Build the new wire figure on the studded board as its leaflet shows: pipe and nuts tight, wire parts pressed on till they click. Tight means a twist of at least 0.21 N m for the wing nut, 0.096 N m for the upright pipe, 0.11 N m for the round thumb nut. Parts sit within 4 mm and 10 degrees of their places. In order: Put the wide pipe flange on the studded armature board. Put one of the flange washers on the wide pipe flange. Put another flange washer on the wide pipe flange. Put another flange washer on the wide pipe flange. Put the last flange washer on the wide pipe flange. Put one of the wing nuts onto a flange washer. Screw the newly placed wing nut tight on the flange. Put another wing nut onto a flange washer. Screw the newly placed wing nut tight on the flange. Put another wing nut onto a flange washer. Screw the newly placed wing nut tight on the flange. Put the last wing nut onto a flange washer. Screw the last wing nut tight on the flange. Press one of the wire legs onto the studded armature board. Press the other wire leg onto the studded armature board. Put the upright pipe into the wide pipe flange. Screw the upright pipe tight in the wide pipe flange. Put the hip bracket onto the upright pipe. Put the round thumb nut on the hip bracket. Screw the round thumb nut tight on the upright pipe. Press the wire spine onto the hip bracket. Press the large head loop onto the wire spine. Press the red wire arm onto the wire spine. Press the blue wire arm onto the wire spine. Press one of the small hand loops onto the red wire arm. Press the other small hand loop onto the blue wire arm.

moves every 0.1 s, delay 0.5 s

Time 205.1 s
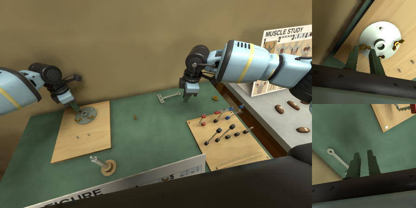C552 R535613343500600500495500400017e600549303 L397624340500600500574500432025e380557265 E490552

L500500500500451501500
L500502500500464500500
L500503500500478500500
L500506500500490500500
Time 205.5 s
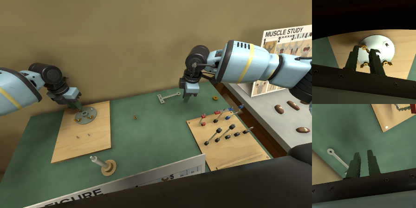C552 R535613343500600500495500400017e600549303 L397625340500600500600500504025e380558266 E490552

L500509500500497500475
L500507500500500500500
hold
hold
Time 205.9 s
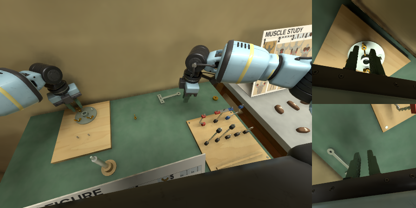C552 R535613343500600500495500400017e600549303 L397625340500600500575500567025e380558265 E490552

hold
hold
hold
hold
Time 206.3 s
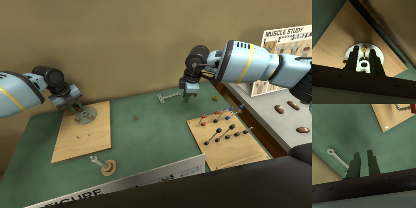C552 R535613343500600500495500400017e600549303 L397628340500600500568500573025e381560266 E490552

L500500500500504500500
L500500500500523500500e500496501
L500501500500543500500
L500501500500551499500
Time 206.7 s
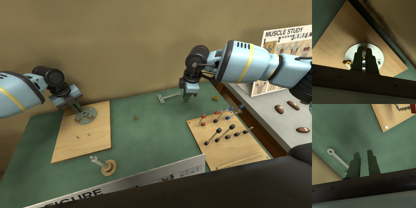C552 R535613343500600500495500400017e600549303 L397628340500600500568500573003e381560266 E490552

L500501500500553499500
L500501500500554500500e500497501
L500501500500554500500
L499501500500553500500
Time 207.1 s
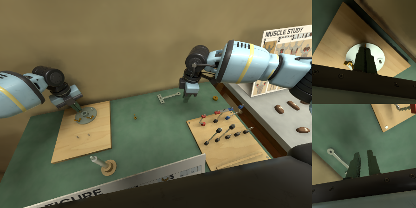C552 R535613343500600500495500400017e600549303 L397628340500600500579500562002e381559266 E490552

L499501500500553500500
L499501500500553500500e500497501
L499501500500553500500
L499501500500553500500
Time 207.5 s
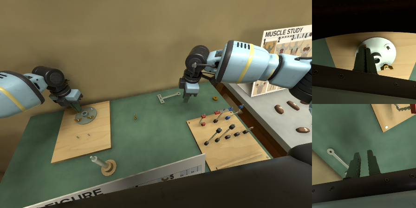C552 R535613343500600500495500400017e600549303 L397628340500600500599500487002e381559266 E490552

L499501500500554499500
L499501500500554499500e500497501
L499501500500550499500
L499501500500530499500
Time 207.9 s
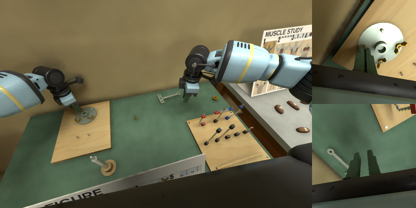C552 R535613343500600500496500400017e600549303 L397628340500600500558500419002e381558266 E490552

L499501500500510500500
hold
hold
L499501501500500500517
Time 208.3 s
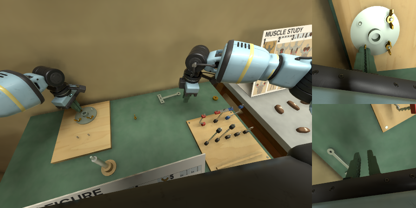C552 R535613343500600500495500400017e600549303 L397628340500600500480500402002e380558266 E490552

hold
L500500500
hold
L500496500500488500506
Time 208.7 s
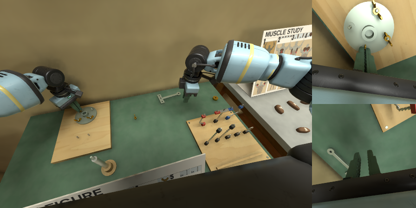C552 R535613343500600500495500400017e600549303 L398628340500600500454500411002e380557266 E490552

L500490500500467500500
L500489500500453500500
L500494500500450500500e499496500
L500499500499449500500e501497501
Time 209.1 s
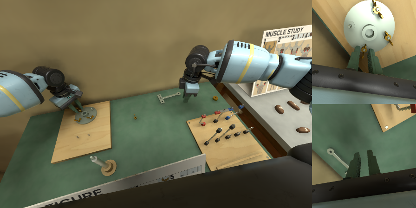C552 R535613343500600500495500400017e600549303 L397628340500600500454500411019e381558266 E490552

L500500501500449501500
L500500500500449501500
L500500500500449500500
L500500500500449500500e500499501
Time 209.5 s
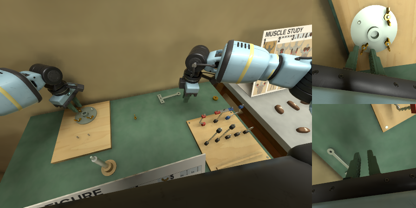C552 R535613343500600500495500400017e600549303 L397625340500600500495500400025e380557266 E490552

L500501500500449500500
L501500500500448500500
L500500500499449500500
L500500500500450501500e500499500
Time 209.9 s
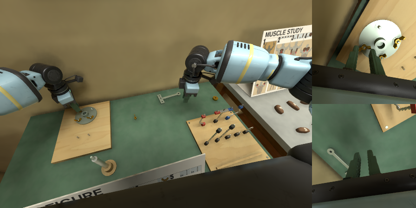C552 R535614343500600500495500400017e600549303 L397625340500600500567500425025e380557266 E490552

L500500500500449501500
L500500500500457500500
L500503500500471500500
L500505500500484500500
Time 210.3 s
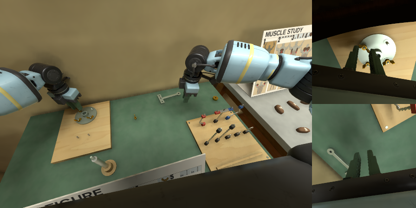C552 R535613343500600500495500400017e600549303 L397625340500600500600500495025e380557265 E490552

L500508500
L500507500500499500475
L500504500
hold
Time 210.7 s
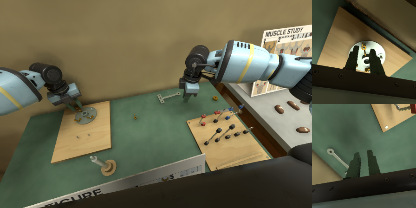C552 R535613343500600500495500400017e600549303 L397625340500600500578500563025e380558266 E490552

hold
hold
hold
L500501500500512500500
